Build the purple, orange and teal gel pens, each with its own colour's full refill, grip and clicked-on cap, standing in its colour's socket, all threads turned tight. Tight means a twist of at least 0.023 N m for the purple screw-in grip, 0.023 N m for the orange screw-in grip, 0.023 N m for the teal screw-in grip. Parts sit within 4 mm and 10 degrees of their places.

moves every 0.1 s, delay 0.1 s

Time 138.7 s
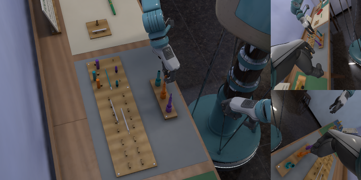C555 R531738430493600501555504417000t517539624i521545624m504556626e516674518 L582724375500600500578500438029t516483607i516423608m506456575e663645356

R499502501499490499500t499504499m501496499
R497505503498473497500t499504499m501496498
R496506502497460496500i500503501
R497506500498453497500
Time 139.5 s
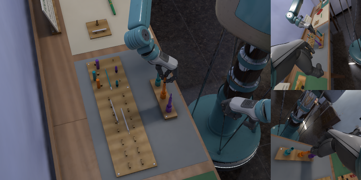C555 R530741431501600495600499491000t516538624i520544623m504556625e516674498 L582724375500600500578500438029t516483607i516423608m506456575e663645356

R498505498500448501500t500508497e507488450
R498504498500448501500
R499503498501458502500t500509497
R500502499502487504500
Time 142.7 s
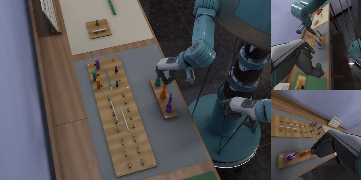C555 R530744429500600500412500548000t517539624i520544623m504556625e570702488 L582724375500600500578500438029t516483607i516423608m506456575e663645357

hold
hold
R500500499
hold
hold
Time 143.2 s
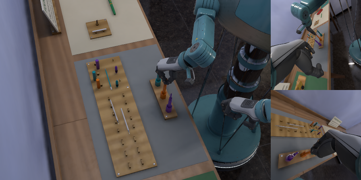C555 R530744429500600500412500548000t517538624i520543623m504556625e570702488 L582724375500600500578500438029t516483607i516423608m506456575e663645357

hold
R500500501t499503499m500497499
R500500502500497500500t500501500i500501500m500499500
R501500502500492500500t500499500m500501500
R501500501500485500500t500498500i500502501m500502500
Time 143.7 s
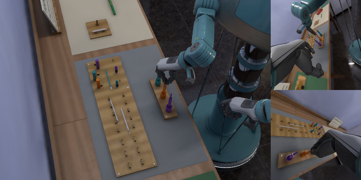C555 R530744429500600500411500545000t517538624i520543623m504556626e569702488 L582724375500600500578500438029t516483607i516423608m506456575e663645357

R500500500500473500500t500498500i500504502m500503500
R500500500499462500500t501499500i500505502m500503500
R500500500499452500500t500496499i500507500m500507499e470497547
R500500500500446500500t500497500i501516502
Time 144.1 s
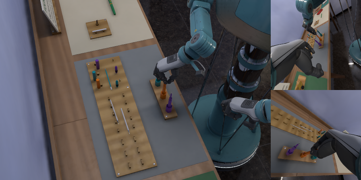C555 R531744429500600500400500502004t516534624i520546624m504559626e565704499 L582724375500600500578500438029t516483607i516423608m506456575e663645357

R500500501500444500500t500498500i501515502m500503500
R500500500500443499500i501512501e446475543
R501500500500443499500m500498500
R500499500499443499500t499500500m500499500
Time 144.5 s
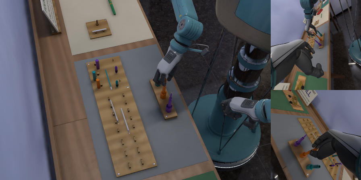C555 R531744429500600501431500428016t516531624i521561625m504564625e546697519 L582724375500600500578500438029t516483607i516423608m506456575e663645357

R500499500499444499500i500501500
R499500500500446499500
R498500500500450499500
R496499500499455499500e465465480
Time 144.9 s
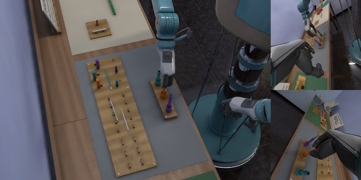C555 R532745430500600501505501400016t515531624i521562625m504563625e524681524 L582724375500600500578500438029t516483607i516423608m506456575e663645357

R496499500499458500500
R497499499500458500500
R499499499500457499500
R500499499500452499500
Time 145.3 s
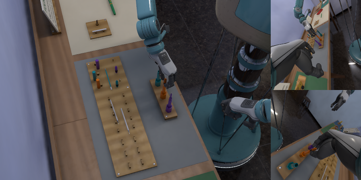C555 R531745430499600501563501422016t515531624i521562625m504563625e513670515 L582724375500600500578500438029t516483607i516423608m506456575e663645357

R500499499500447500500
R500499499500444500500
R500499499500443500500
R500499499500442500500
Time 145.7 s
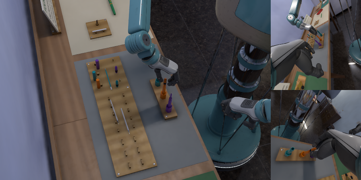C555 R531744430500600500599500488016t515531624i521562625m504563625e514672497 L582724375500600500578500438029t516483607i516423608m506456575e663645357

R500500499500443501500e511492448
R499500499501457501500
R499500499501479501500
hold
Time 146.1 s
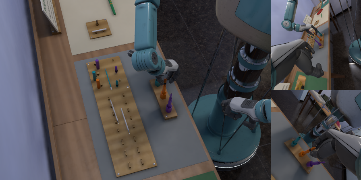C555 R530744429501600500584499554016t515531624i521562625m504563625e518669478 L582724375500600500578500438029t516483607i516423608m506456575e663645357

hold
hold
R499500500500501500500t500505500i500496500m500495500
R499499501500502501500
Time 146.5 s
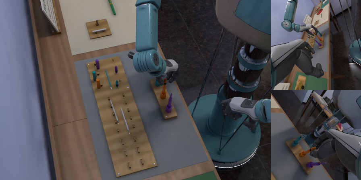C555 R530744430500600500583500555016t515531624i521562625m504563625e518669476 L582724375500600500578500438029t516483607i516423608m506456575e663645357

R499500502500503501500i500496500m500495500
R500500501500506500500t500504500i500496500m500495500
R500500500500515500500t500504500i500496500m500495500
R500500500500525500500t500499500i500501500m500495500e492500519
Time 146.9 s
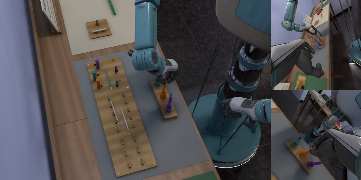C555 R530744430500600500587500549006t515536625i521558626m504556625e518669478 L582724375500600500578500438029t516483607i516423608m506456575e663645357

R500501501500538500500m500495500
R500501501500548500500t501505499i500496499m500500499
R500500501499553500500t501510497i499493498m500500498
R500500500499554500500t502512496i499491497m500500498e492498551
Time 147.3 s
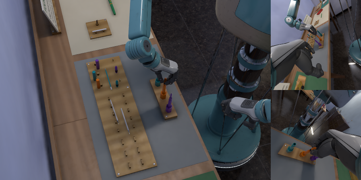C555 R530744430499600501600501492004t515536624i521558626m504552625e514670490 L582724375500600500578500438029t516483607i516423608m506456575e663645357

R500500500499553499500
R500500500499552499500
R500500500499547500500
R501499500499542500500t502509498e504500527
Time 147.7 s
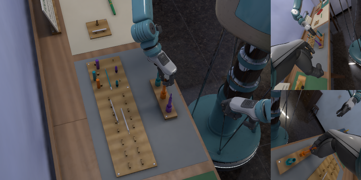C555 R530744430499600501566501425001t514538624i521557625m504553624e512669510 L582724375500600500578500438029t516483607i516423608m506456575e663645357

R502499499499539500500
R502500499500539499500
R501500499500540499500
R500500499499543500500
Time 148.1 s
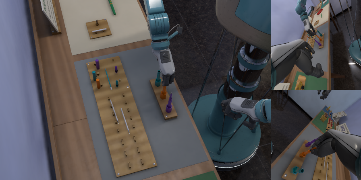C555 R531744430500600501514501401001t514538624i521557625m504553624e515671520 L582724375500600500578500438029t516483607i516423608m506456575e663645357

R499500499499549501500
R498500499500554501500
R498500500500556501500
R499501500500555501500
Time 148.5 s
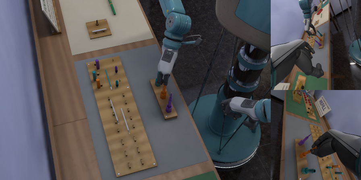C555 R531744430500600500446500416001t513538624i521557625m504553624e529686523 L582724375500600500578500438029t516483607i516423608m506456575e663645357

R499501500500555500500t504509497
R499501500501555500500
R500501500501555500500
R501501500501545501500e532510458
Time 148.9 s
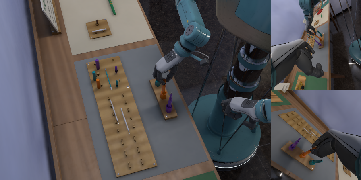C555 R530744430500600499402500481001t514538624i521557625m504553624e550700511 L582724375500600500578500438029t516483607i516423608m506456575e663645357

R502501500501524501500
Rt503507498i500493498m500499500
Rt503506498i500494498
hold
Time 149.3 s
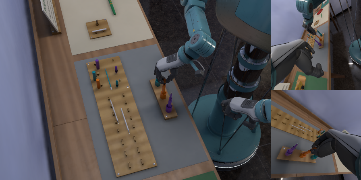C555 R530744430499600500401499512001t514538624i521557625m504553624e559702500 L582724375500600500578500438029t516483607i516423608m506456575e663645357

hold
R500500499500499499500t501503499i499497499m500500501
R500500499500497499500t500501500i500499500m500501500
R500500500500492500500t500499500i500501500
